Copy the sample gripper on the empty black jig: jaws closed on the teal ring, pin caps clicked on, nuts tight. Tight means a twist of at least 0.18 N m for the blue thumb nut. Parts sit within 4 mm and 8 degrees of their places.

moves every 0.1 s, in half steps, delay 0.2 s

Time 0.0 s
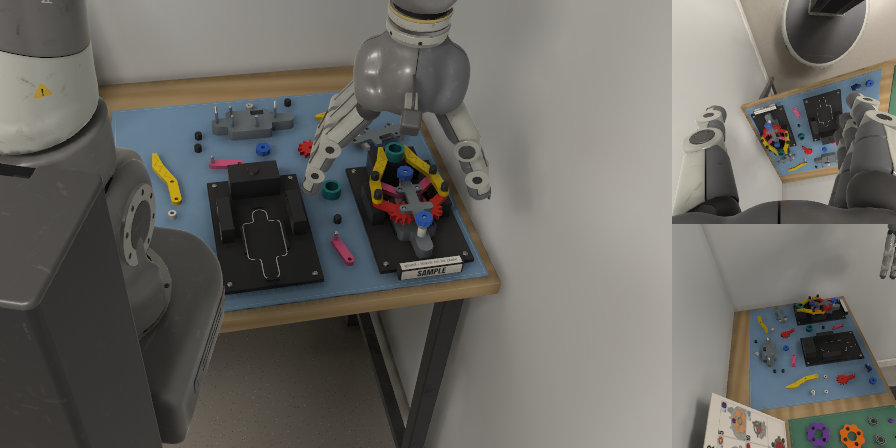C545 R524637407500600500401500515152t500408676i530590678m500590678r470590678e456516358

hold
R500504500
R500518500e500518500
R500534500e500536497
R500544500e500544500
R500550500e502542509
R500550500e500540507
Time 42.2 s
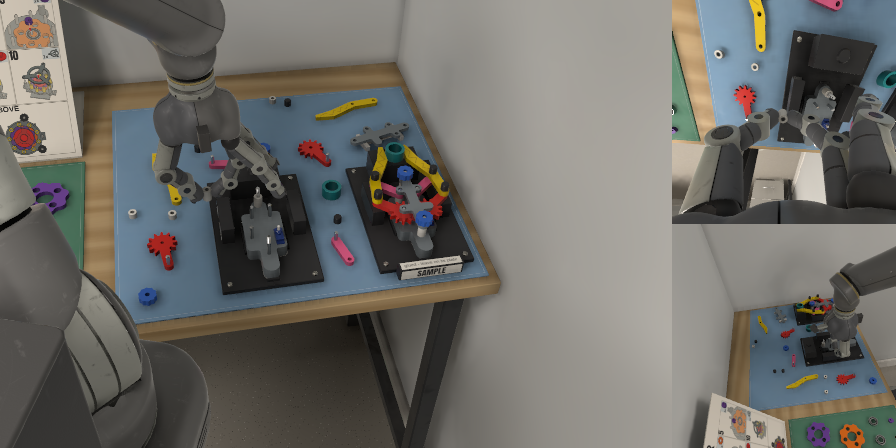C545 R467688452504600502596496529008t500482675i530603673m500513678r470599675e410560392

R579500452
R551506468
R523512484e505508514
R506510495e496510511
R500504500
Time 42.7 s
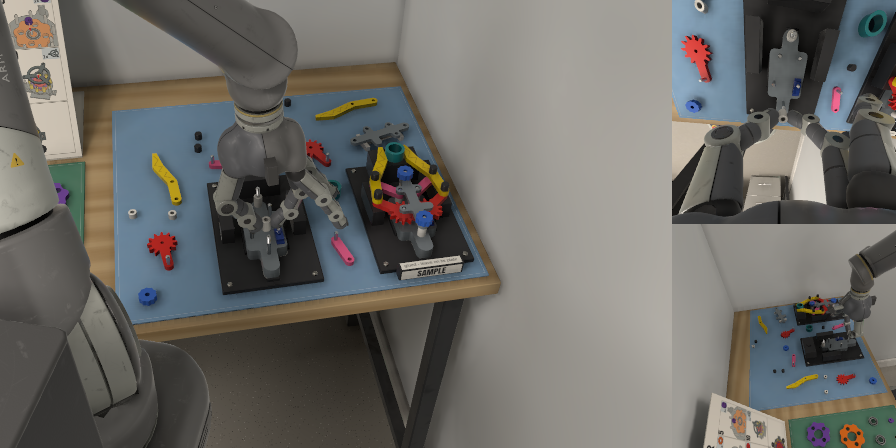C545 R487689439504600502596496528008t500482675i530603673m500513678r470599675e423555394

hold
hold
hold
R501506502
R501512502499500498500
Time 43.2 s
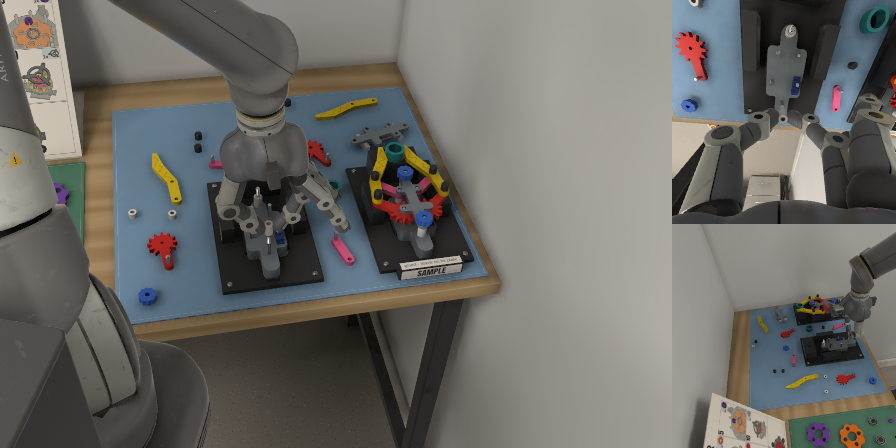C545 R487690439504600502596495528008t500482675i530603673m500513678r470599675e423557395

R500518500
R500520500
R502522499
R500524500
R500524500
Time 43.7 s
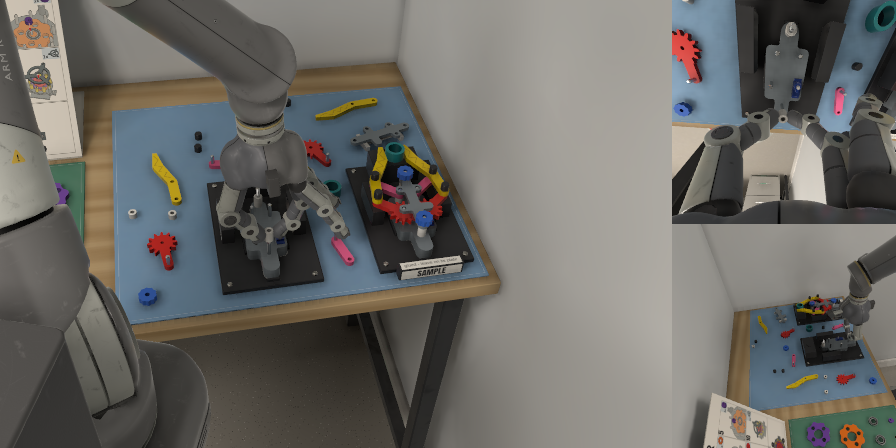C545 R487694439505600501596495528008t500482675i530603673m500513678r470599675e423559398

R500522500
R500518500
R500514500
R500508500
hold
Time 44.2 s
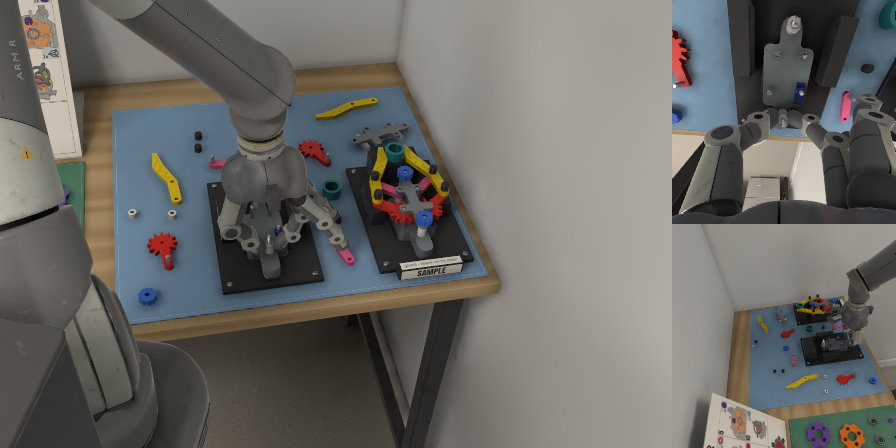C545 R487701439505600501596495528008t500482675i530603673m500513678r470599675e424561402

hold
Rt500505498i500504498m500491496
Rt500502499i500501499m500497499
Rt500499500i500499500m500501500
Rt500498500i500499501m500502500
Rt500497500m500503500
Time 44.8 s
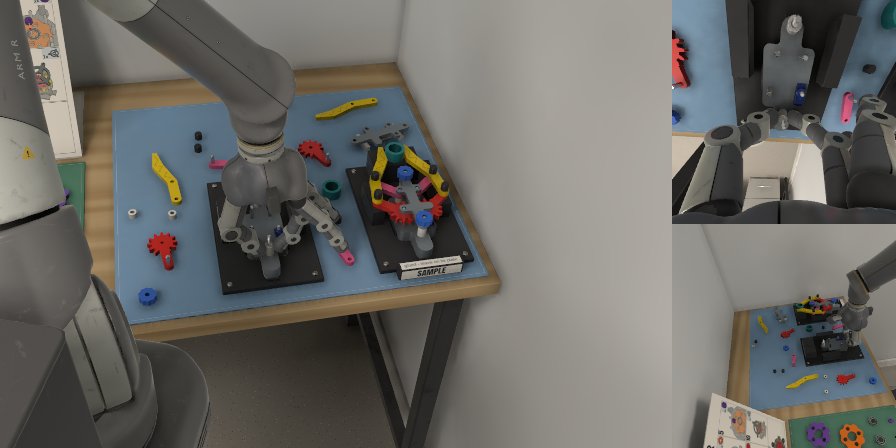C545 R487701439505600501596495528009t500481675i530604673m500513678r470599675e424562403

Rt500496500m500504500
Ri500502499m500505500r500503498
Rt500499500i500511492r500514491
R500490500i500514490r500519487
R500476500i500509493r500516489
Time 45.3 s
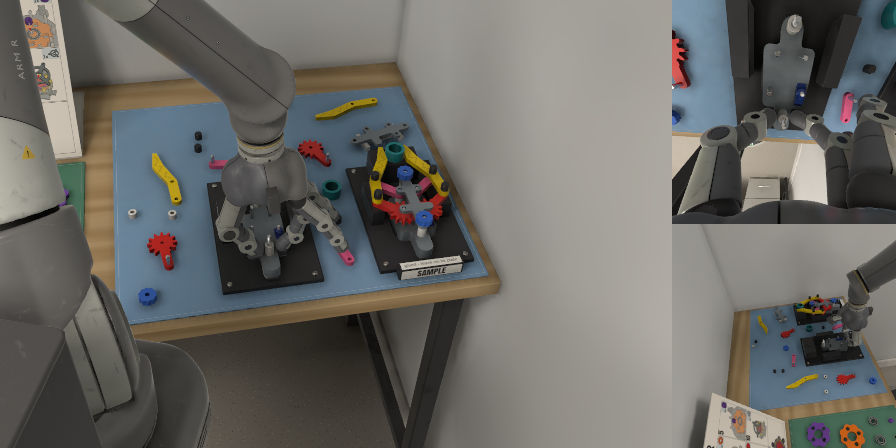C545 R487701439505600501596495528018t500477676i530604673m500518678r470599675e424562403

R500456500i500514489m500501500r500513490
R500434500r500508493
R500438500t500499500r500506495
R499466498i500505496
R500488500
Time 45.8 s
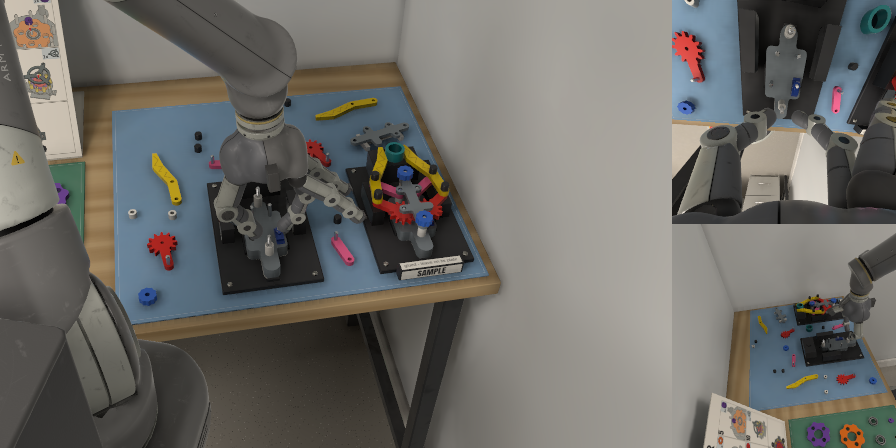C545 R487690440505600502596495528021t500477676i530621660m500521678r470622659e423557396

hold
Ri500502498
hold
hold
B505500500
Ri500503497 B518500500
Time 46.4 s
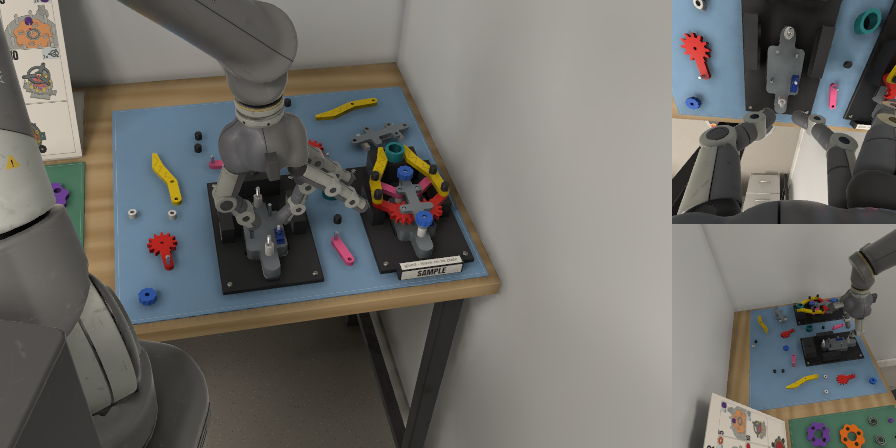C545 R487687439505600501596495528021t500476676i530623659m500521678r470625657e422555393

B533500501
B541500501
B538500500
B527500500
hold
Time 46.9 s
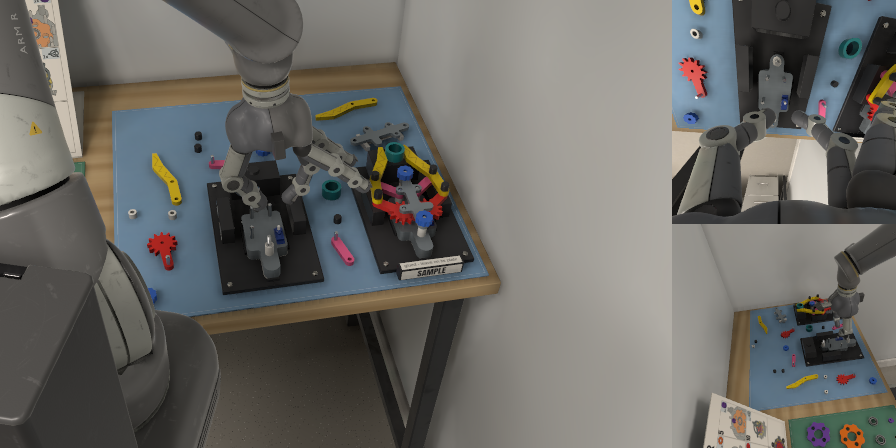C545 R489687452505600501596495528021t500476676i530622659m500521678r470625657e424555405

R500498497
hold
hold
hold
Rt500496502m500504501
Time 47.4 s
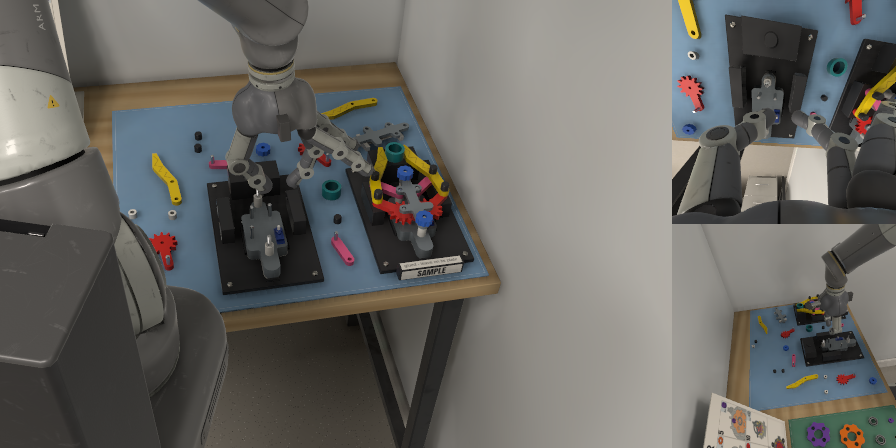C545 R490687458505600501596495528021t500476676i530622659m500521678r470625657e425555412

Rt500478507m500522506
Rt500457507m500541505
Rt500442500m500557499
Rt500452495m500545495
Rt500471494m500530494
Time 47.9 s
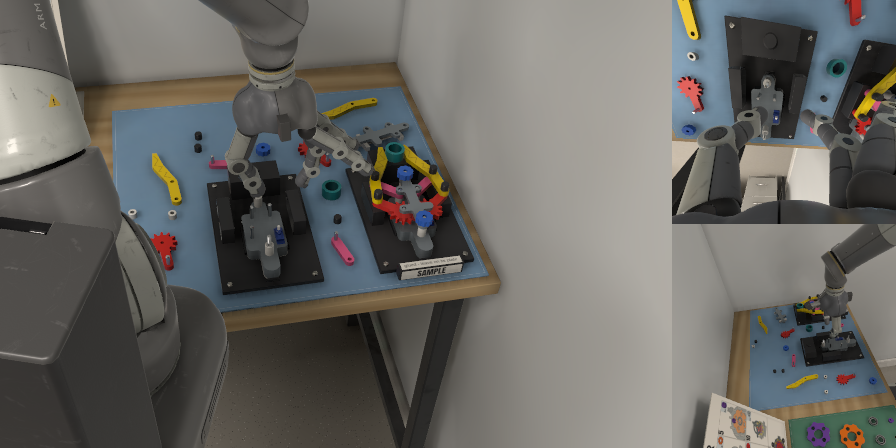C545 R490687459505600501596495528061t500458682i530622659m500542684r470625657e425555412

Rt500484494
Rt500490496
Rt500496498i500502498m500501499
Rt500507499m500491500
Rt500511500m500488500
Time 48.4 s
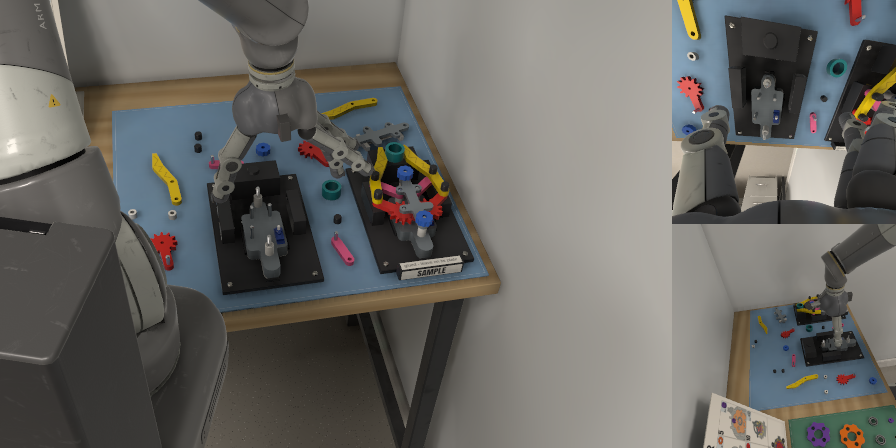C545 R490687458505600501596495528152t500411677i530622659m500589678r470625657e425555412

R499500506t500510499i500503497m500489499
R500500513t500509499m500490499
R499500521500498500500t500508500m500489500
R498500530t500507500m500488500
R497500535500498500500t500507500m500487500
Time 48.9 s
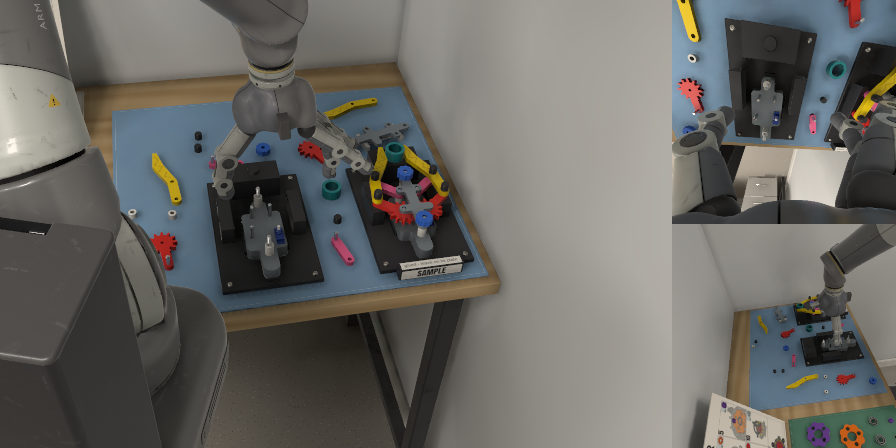C545 R490687460505600501596495528131t500421676i530621660m500575678r470625657e425556412

R497500542t500507499m500488500
R497500545501496502500t500507499m500488500
R498500547t500508499m500488500
R497500548500498500500t500509500m500488497
R495500549500496500500t500510500m500488491
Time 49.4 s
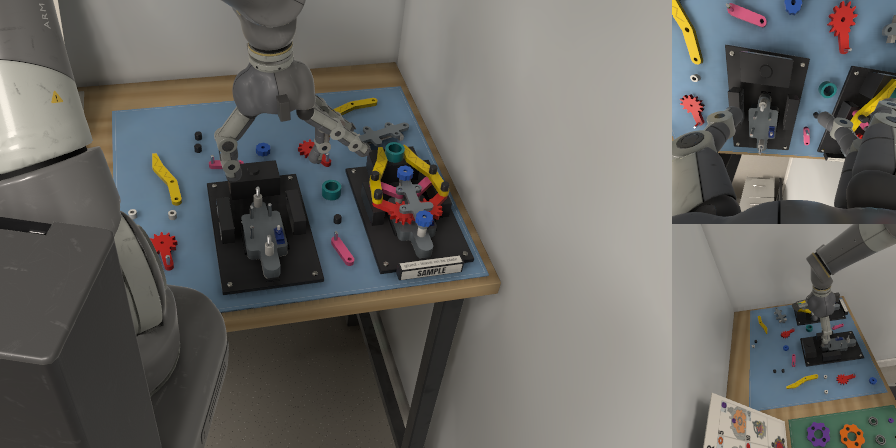C545 R489687470505600501595495531102t500431676i530621660m500556678r470625657e424560418

R497500548t500510500m500487484
R498500547501498502500t500510500m500488486
R495500546501496502500t500510500m500489491
R497500548t500511494m500490497
R497498548500498500500t500512489m500494499e500526526
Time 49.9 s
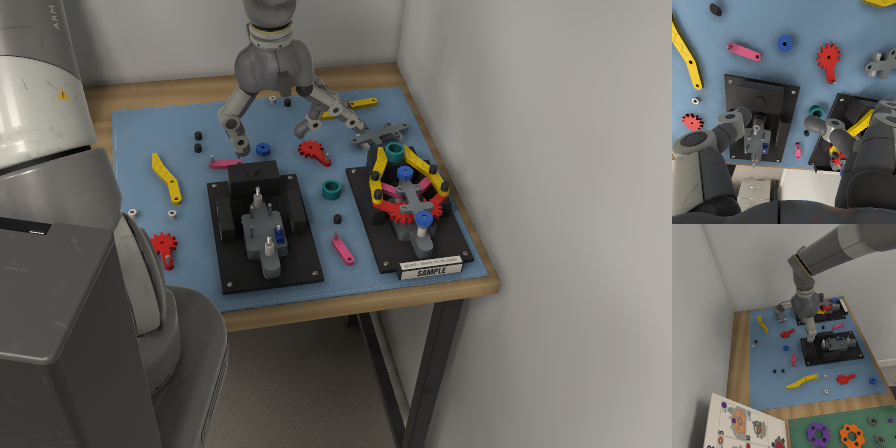C545 R488687484504600501594496533068t500444676i530621660m500535663r470625657e425565425

R497500548500496500500t500512485m500495500e500526526
R497500548501496502500t500513487m500495500e503522523
R497500548501498502500t500510492
R497500548501498502500t500507497
R497500548501496502500t500505500
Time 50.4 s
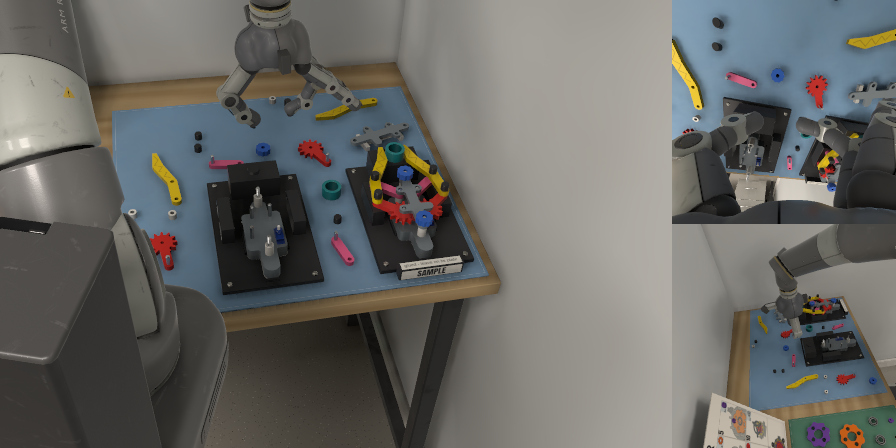C545 R487687497504600500593497536038t500463661i530621660m500525660r470625657e425572432

R498500547t500505501
R497500548500498500500t500503500m500499500
R495500546500496500500t500503499i500502498m500496499r500497503
R495500546t500503500i500504496m500501500r500500501
R498500547503496500500t500502499i500504497m500499499r500499501
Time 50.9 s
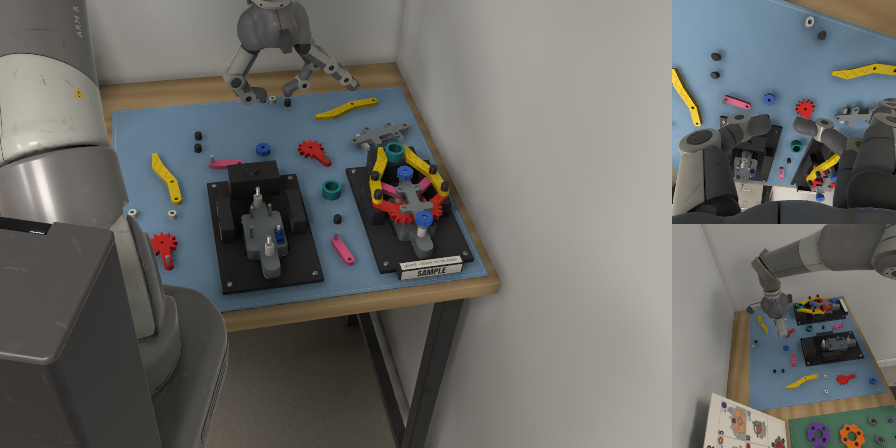C545 R486687511503600500592497538026t500472658i530621660m500522660r470625657e428579439

R497500548t500502500i500503497m500502500r500501499
R495500549501498502500i500504496
R497500548501498502500m500501501r500503497
R497500548500496500500
R497500548500496500500
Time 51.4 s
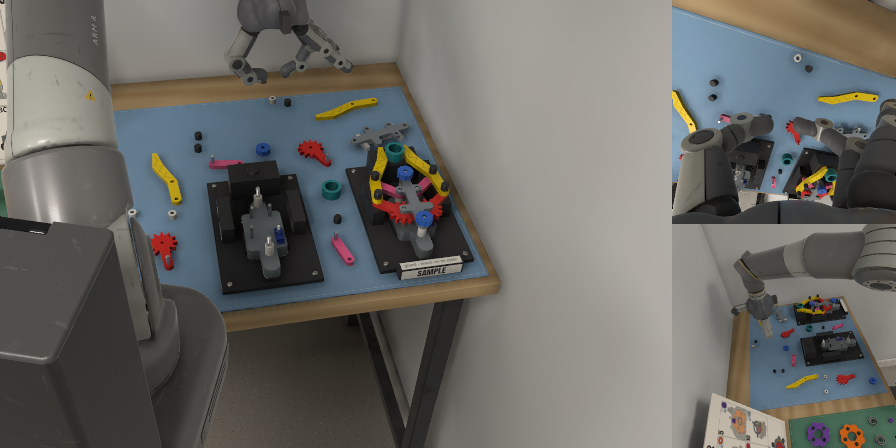C545 R485687524502600500591498541023t500475658i530623658m500521659r470623659e433587445

R497500545
R497500542501498502500
R497512535501496502500
R498534527
R499560518e505544516
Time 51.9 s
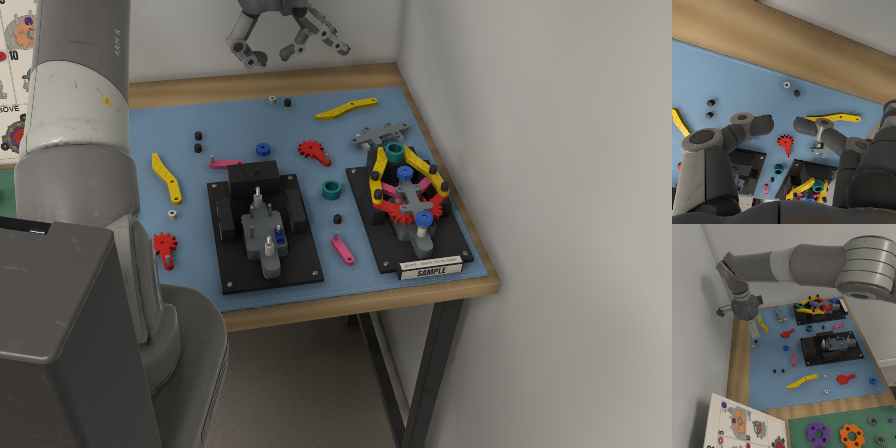C545 R484687537502600500590498544024t500475658i530625657m500522660r470622659e439596451

R500582513e501548514
R499574506e499538511
R501544502
R502518499
hold
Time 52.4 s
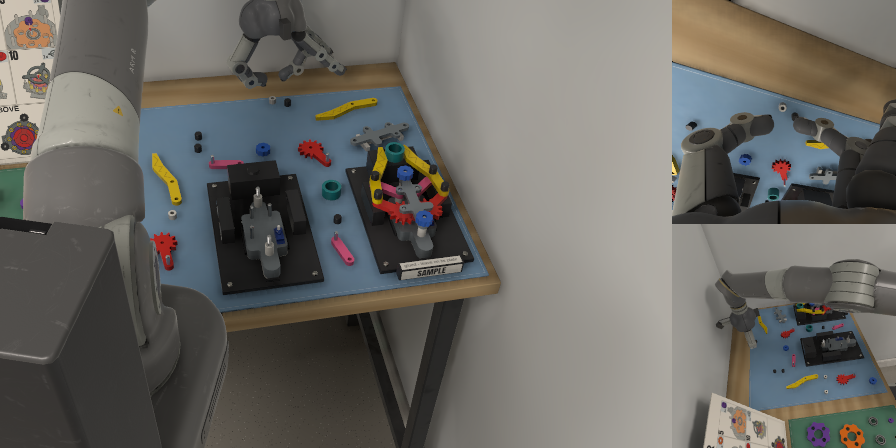C545 R483703542502600499589499545023t500475658i530625657m500522660r470622659e442609455

hold
hold
hold
R499510498
R497524500502500499500
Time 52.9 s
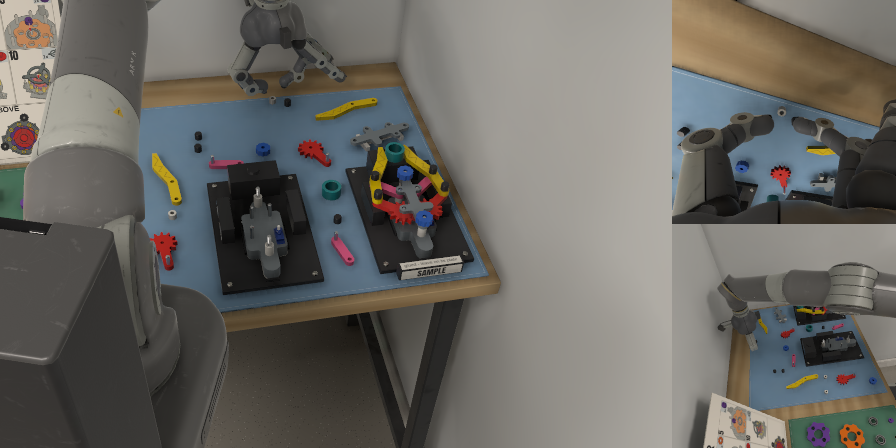C545 R484706542502600500589499545023t500475658i530625657m500522660r470622659e442609456

R497534500
R499538498
R502526499
hold
hold
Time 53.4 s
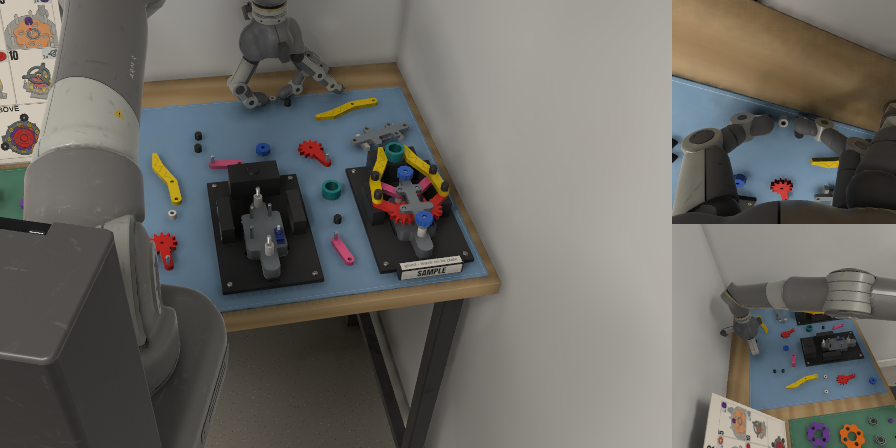C545 R483713541502600501589498545023t500475657i530625657m500522660r470622659e441612456

Rt500504501m500496500r500502498
Rt500505501m500495500
Rm500495500
Rt500504500m500495500r500503497
Rt500504500m500495500
Rm500495500
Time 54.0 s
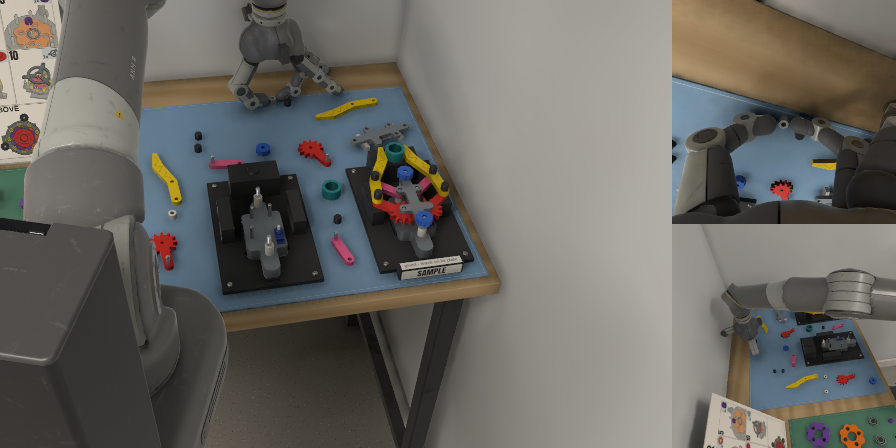C545 R483713541502600501589498545016t500479658i530625657m500518660r470621660e441613456

Rt500504500m500495500
Rt500500499i500499501m500498499
Rt500502498i500496504m500496497r500502498
Rt500503497i500493506m500494495r500497503
R502500499t500503498i500493506m500494496r500493505
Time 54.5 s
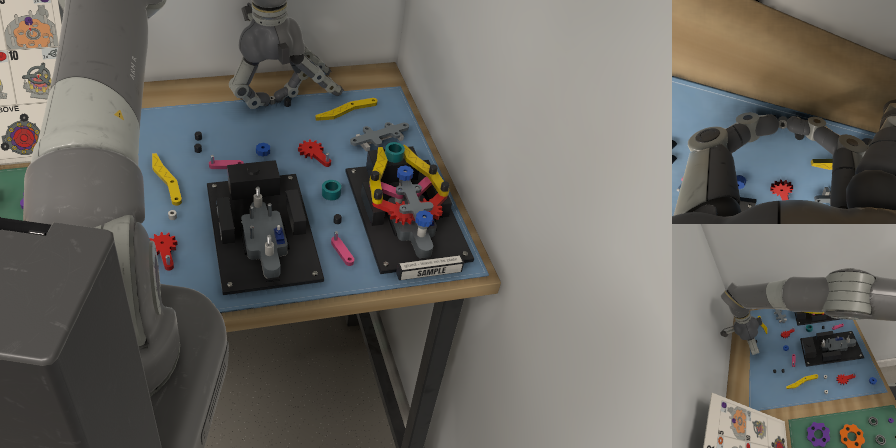C545 R483713541502600501589498545009t500481658i530625657m500513661r470621661e441613456

R502486499t500504499i500492506r500492506
R500472500i500492506m500494498r500492506
R498468501i500492506r500492505
R500474500i500492505r500493505
Ri500492505r500495503
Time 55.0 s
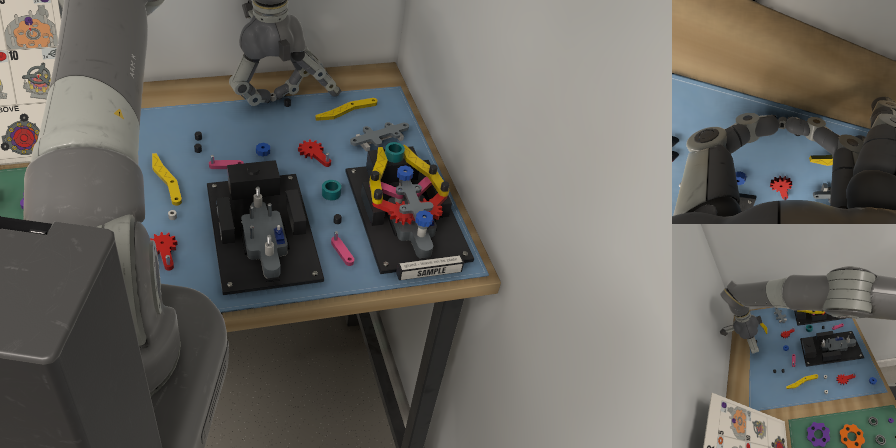C545 R483710541502600501589498545008t500482657i530614665m500512659r470612667e441611456

R500496500i500492505r500495503
Ri500492504r500499500
Rr500498501
R500498497i500496502r500497501
R500486487500502500500i500495502r500496502
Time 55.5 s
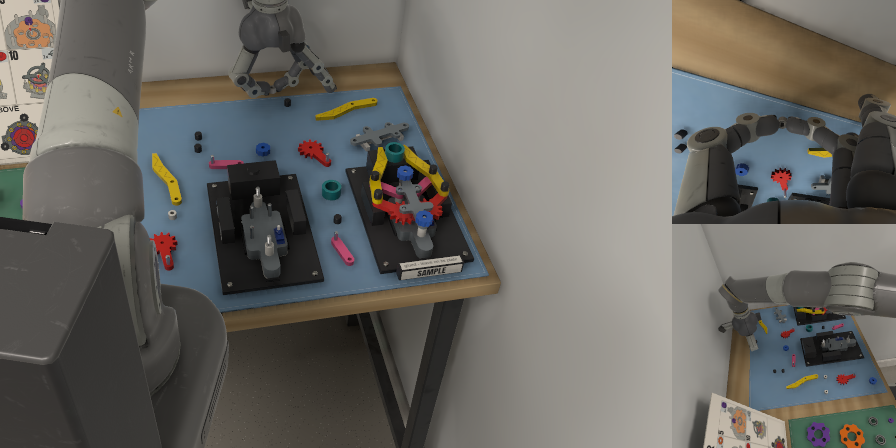C545 R483707541502600501589498545007t500482658i530602673m500512660r470604673e441609456

R498468471501508502500
R498446441501518502500r500496502
R497434414498524501500e447414455
R497448394498528501500e443418448
R496474387498532501500r500497501
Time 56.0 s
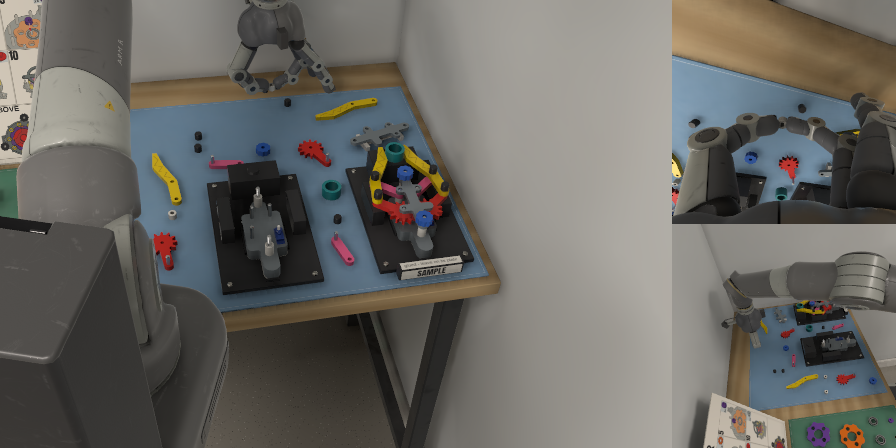C545 R483700534501600502592498538007t500482658i530595676m500512660r470600674e436599452

R496492384496534501500
R497498381496534501500
R497500381497534500500
R497500381497532500500e465458451
R496500384497532502500e469462453
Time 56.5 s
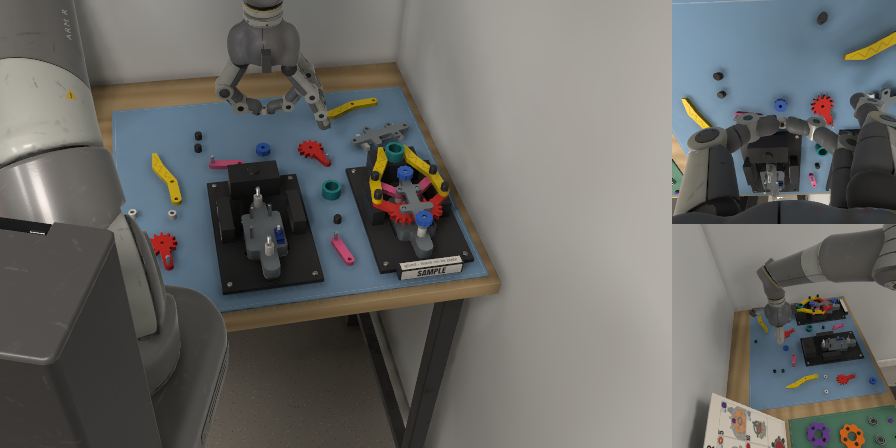C545 R482693504500600502600500509007t500482658i530595676m500512660r470595676e423579437

R496500384498534501500e475464454
R496500384497534500500e478466451
R496502387498532501500e482470453
R498516413498524501500e489486476
R498532446497514500500e496504501
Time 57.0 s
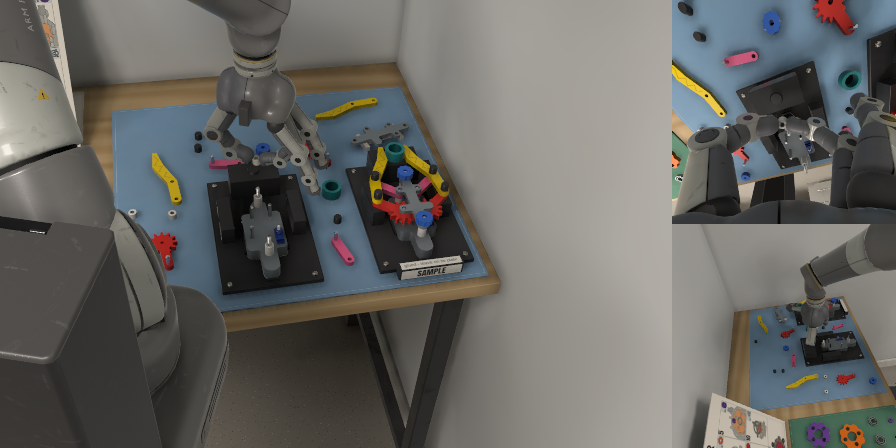C545 R480693471500600502597501477007t500482658i530595676m500512660r470595676e415567422

R500530474497508500500
R501516492
R502506499
hold
hold
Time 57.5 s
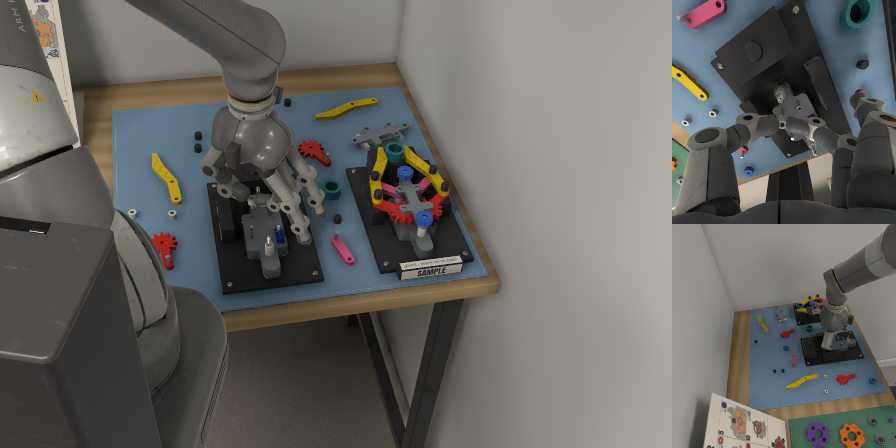C545 R480698457499600501593501464007t500482658i530595676m500512660r470595676e414566420

hold
hold
R498504501
R497510502498500501500
R498516501
R500522500
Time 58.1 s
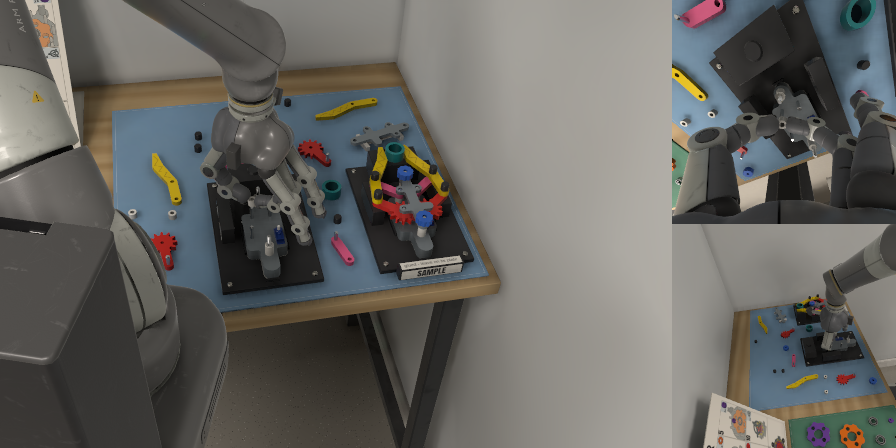C545 R480699457499600501593501464007t500482658i530595676m500512660r470595676e414566421

R499520498
R499516498
R500510500
hold
hold
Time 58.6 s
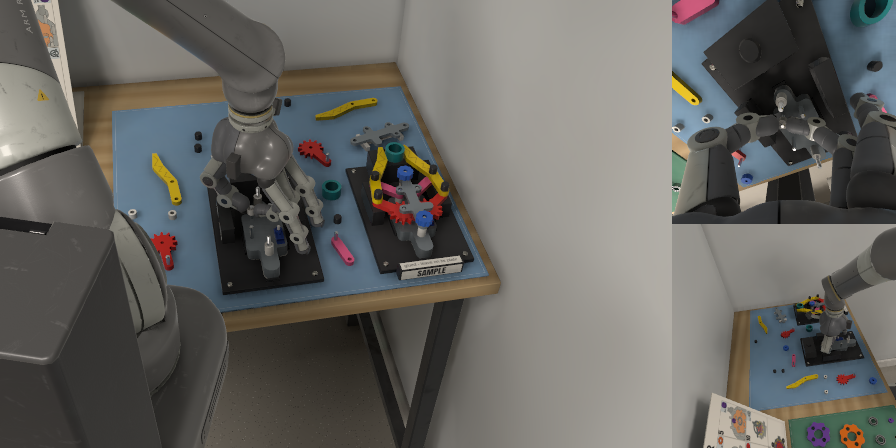C545 R479704458499600500593501464007t500482658i530595676m500512660r470595676e415569424

hold
Rt500502499m500497498
Rt500500499m500499500
R500500500499498498500t500498500m500501500
Rt500497500m500503500
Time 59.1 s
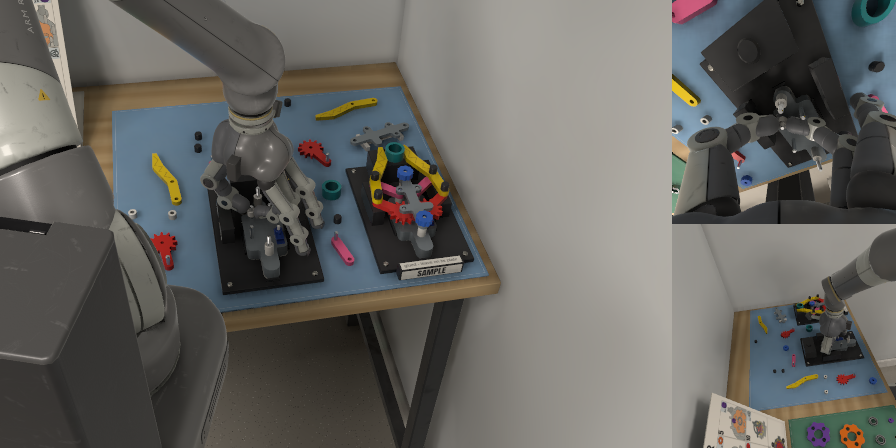C545 R480705458499600500593501464007t500482658i530595676m500512660r470595676e415569425

R500500500500500500500t500496500m500504500
Rt500495500i500509496m500508500r500508496
Rt500498500i500517491m500506500r500517491
Ri500517490r500517490
R500496500i500516489r500516489
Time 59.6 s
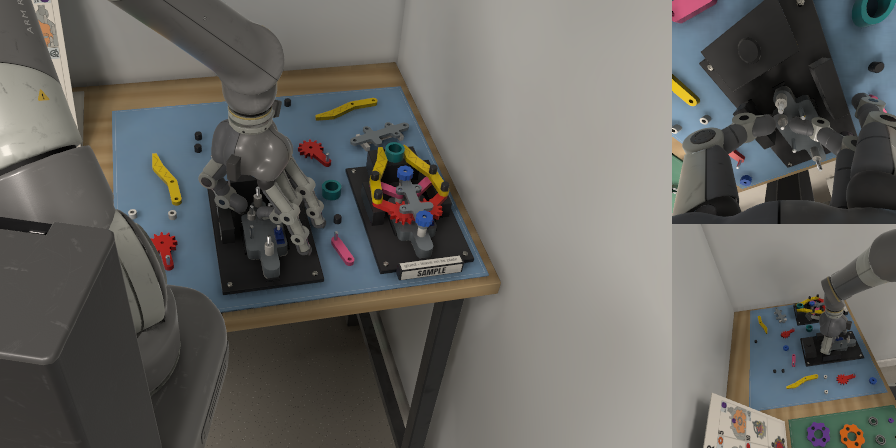C545 R480705458499600500594501465019t500477658i530599674m500519660r470599674e414569425

R500492500i500514489r500514489
R500470500i500511492
R497446500500502500500t500499501i500507495m500501500r500507495
R477446500500514500500t500499500
R454464503500532500500t500499500
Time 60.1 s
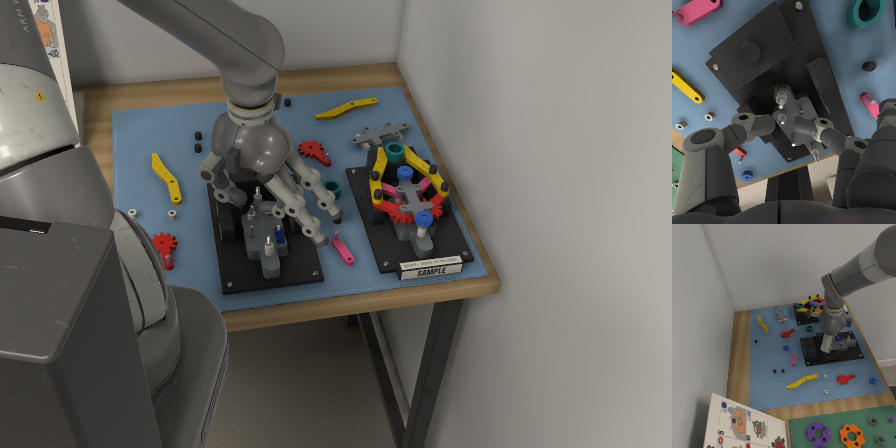C545 R479700458499600500593501464021t500477658i530623658m500521660r470622659e414568422

R422484510499554498500
R396496512497572500500i500501499e387552458
R385500511497580500500e381566453
R383502512499582498500i500502498e392570445
R386514512500580500500e403578446
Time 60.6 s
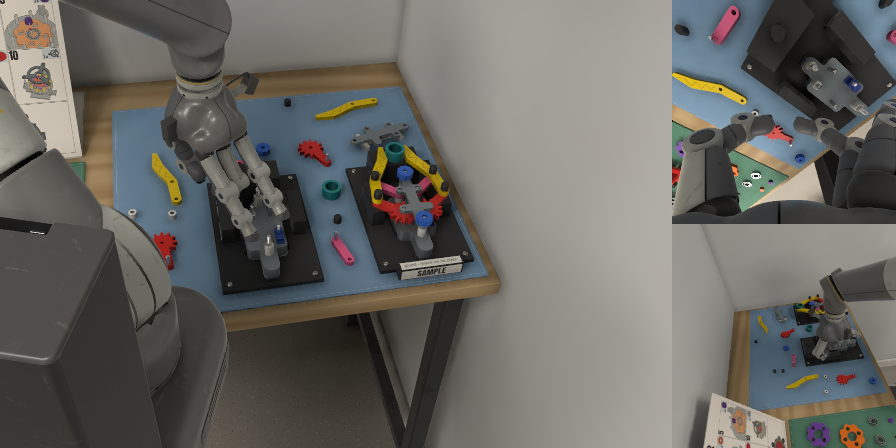C545 R460693459500600500567500426023t500476658i530623659m500522661r470625657e396570410

R390530511498576501500e416586456
R419550509498556501500e440578478
R454564505500532503500i500503497e464564500
R478548501500514503500
R493522500
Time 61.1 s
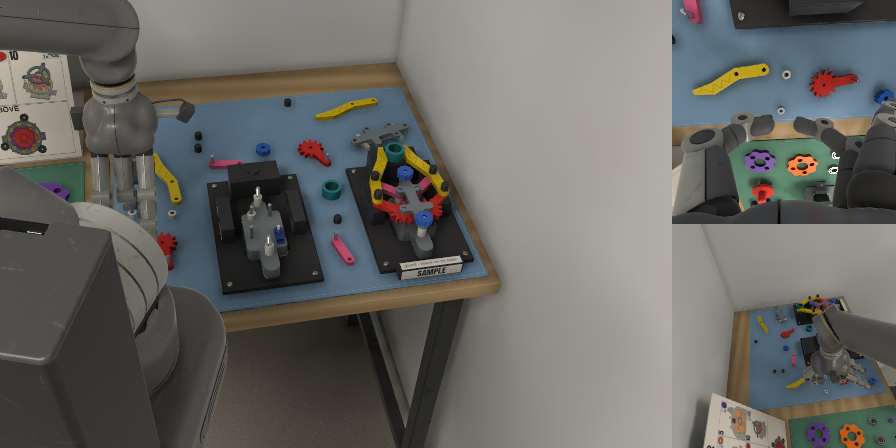C545 R434701462501600499508498400023t500476658i530623659m500522661r470624657e371592398

R499504498501500502500
R502502499
hold
R500500500
hold
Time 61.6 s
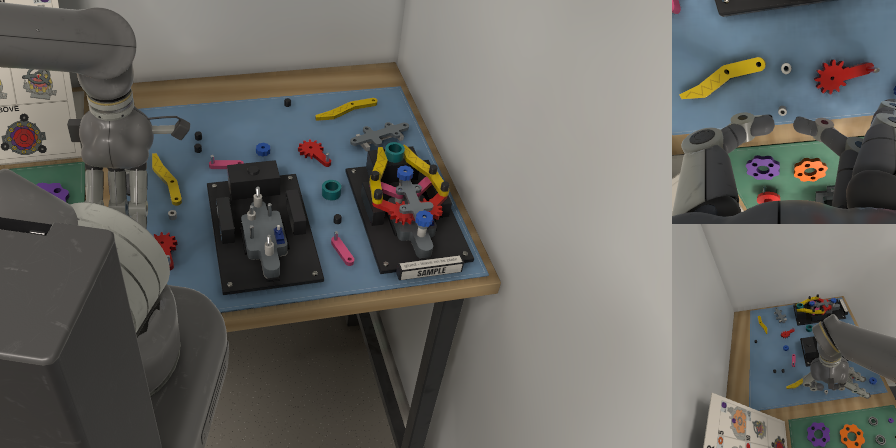C545 R432705462500600499504499400023t500476658i530622659m500522661r470624657e368597399

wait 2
R500512500
R500526500
R500536500499500498500
R500538500
R502524499
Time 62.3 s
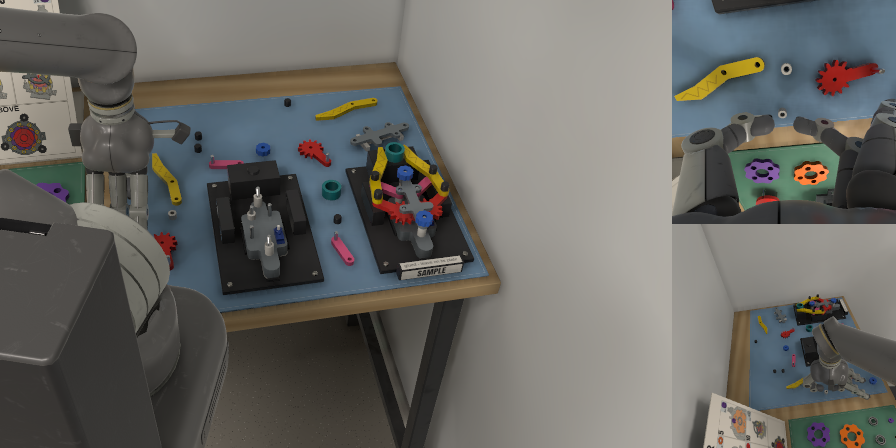C545 R432708462500600499504499400023t500476658i530622659m500522661r470624657e368599400

hold
R500502500
hold
Rt500504501i500502498m500495500
hold
Rt500504500m500495500
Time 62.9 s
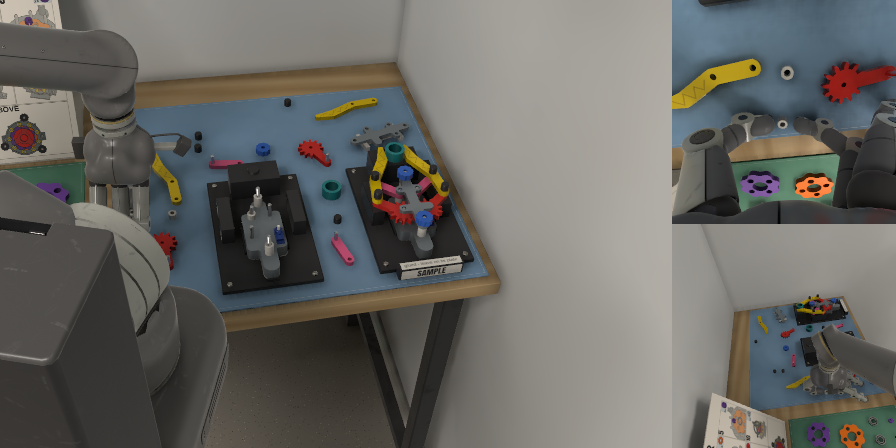C545 R432713462501600498504498400023t500476657i530622659m500522660r470624657e367602401

Rt500504500m500495500
Rm500495500
Rt500503500m500495500
Rt500504500m500495500
Rt500500499m500499499
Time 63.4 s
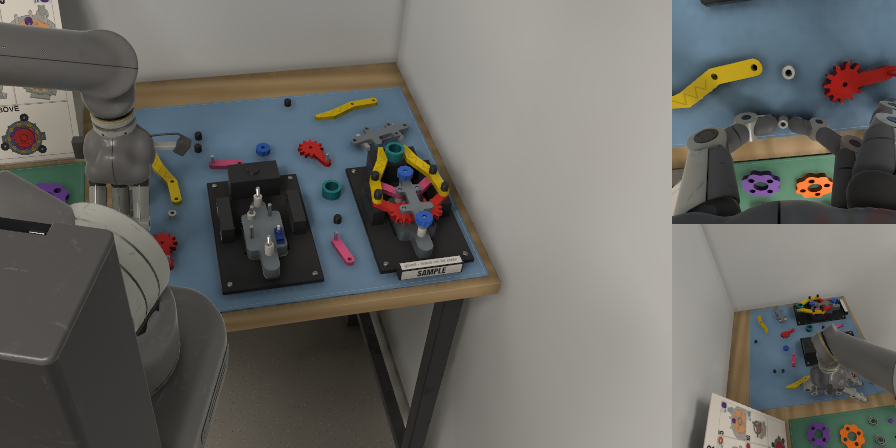C545 R432713463501600499504498400013t500480658i530621660m500516660r470624657e367602401

Rt500501498i500501499m500496497r500497502
Rt500503498i500497503m500494496r500493506
R500492500i500493506r500493506
R500478500t500504499i500492506m500494498r500492506
R500470500i500492506r500492506
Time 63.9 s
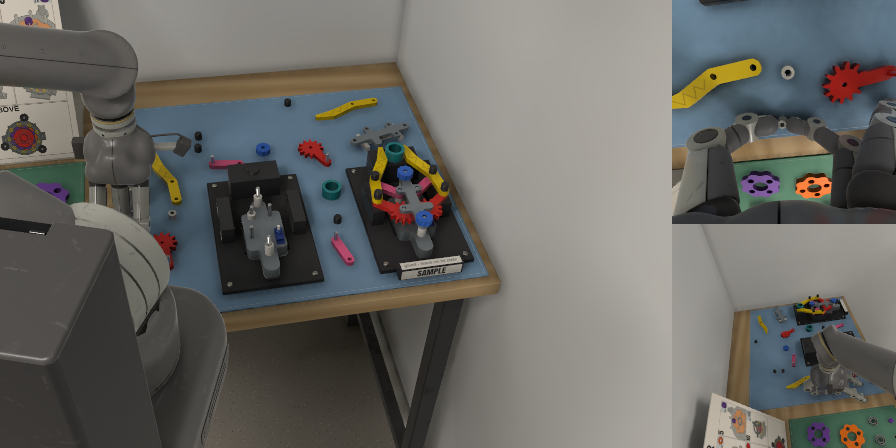C545 R432713463501600498504498400008t500481657i530620661m500512659r470621660e367602401

R502472499i500493505r500492506
R502482499t500504498i500494504m500493497r500492505
R500492500r500492505
Rr500493504
Ri500497502r500492504
